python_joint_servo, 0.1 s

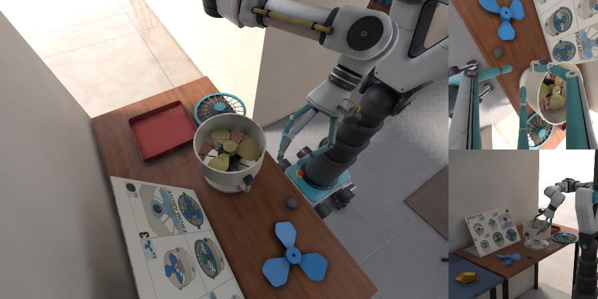R joints 84 27 -87 135 -125 97 -22, 395 8 941, 48 9 -87, 54 -82 21, 57, tips 0 -35 200, 30 18 199, -30 17 199. Torso joints 364. Camera 680 168 1414, -26 -47 -84, -86 51 -2
arm.servo_j([1.461, 0.475, -1.523, 2.352, -2.185, 1.696, -0.383])
arm.gripper.move(0.057)
arm.move_thumb(0.000, -0.035, 0.200)
arm.move_index(0.030, 0.018, 0.199)
arm.move_middle(-0.030, 0.017, 0.199)
torso.move(0.364)

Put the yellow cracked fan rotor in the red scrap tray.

arm.servo_j([1.478, 0.616, -1.438, 2.427, -2.133, 1.707, -0.283])
